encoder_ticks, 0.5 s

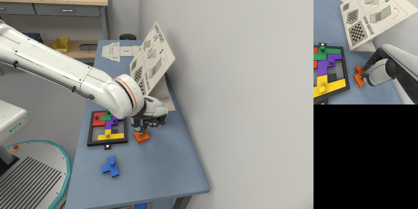R joints -11 42 67 18 74 -105, 716 259 835, -2 -1 -100, 18 98 -1, 0, tips 21 51 177, 23 80 178, 9 62 104, -14 57 92, -30 56 83. Torso joints 372. Base. Camera 887 -137 1352, -22 71 -67, 93 36 7
1925,2529,2810,2257,2887,852,0,21,51,177,23,80,178,9,62,104,-14,57,92,-30,56,83,372,0,0,2048

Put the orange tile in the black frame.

1925,2508,2810,2247,2895,871,0,23,71,170,26,62,171,9,62,95,-14,58,84,-29,58,76,372,0,0,2048
